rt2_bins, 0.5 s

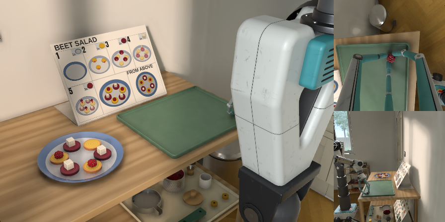R 466 -492 23, 32 -21 -92, -77 51 -38, 21, tips 0 -13 197, 17 6 198, -18 7 198. Base. Camera -251 497 686, 65 -58 -49, -65 -76 2

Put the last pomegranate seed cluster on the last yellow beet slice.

0 127 128 151 128 128 128 246 128 128 128 127 129 128 128 128 128 128 128 128
